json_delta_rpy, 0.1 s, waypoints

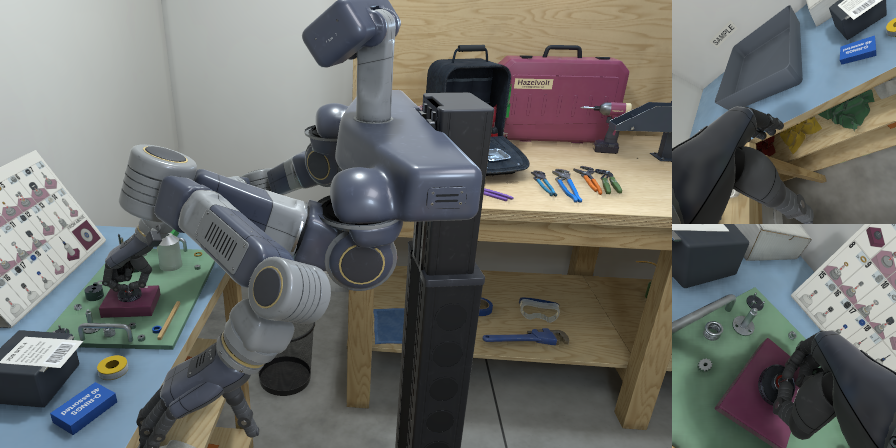R 548 -156 47, 0 0 -100, 100 8 0, 0, tips 17 38 103, 20 55 103, 7 43 68, -10 41 60, -22 40 54. L 297 407 182, 0 0 -100, -100 0 0, 96, tips 15 12 123, 21 -106 124, 4 -106 125, -13 -107 122, -28 -104 102. Base. Camera 180 923 699, -8 -90 -42, -100 9 1

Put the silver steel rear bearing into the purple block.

{"right": {"position": {"x": 1.1, "y": 1.5, "z": 22.5}, "rotation": {"roll": -0.1, "pitch": -0.2, "yaw": 0.0}, "grip": 0.03, "thumb": {"thumb_x": -0.1, "thumb_y": -5.2, "thumb_z": 0.2}, "index": {"index_x": -1.0, "index_y": 5.7, "index_z": -0.3}, "middle": {"middle_x": 0.0, "middle_y": 0.1, "middle_z": 0.7}, "ring": {"ring_x": -0.1, "ring_y": -0.4, "ring_z": 1.2}, "little": {"little_x": 0.5, "little_y": -0.4, "little_z": -0.7}}, "left": {"position": {"x": -1.4, "y": -0.3, "z": 1.1}, "rotation": {"roll": 0.0, "pitch": -0.1, "yaw": 0.0}}, "base": {"forward": -0.2, "left": 0.3, "turn_left": 0.0}}
